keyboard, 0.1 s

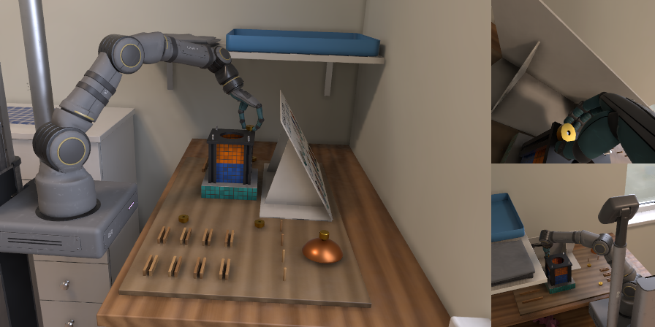R 25 347 1293, 0 100 0, 91 0 -42, 23, tips 13 20 105, 20 56 105, 6 56 105. Base. Camera 1344, 1 34 94, 100 -3 0

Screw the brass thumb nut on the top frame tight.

> q11 z7 thumb 0 -2 0 index 0 5 0 middle 0 3 0
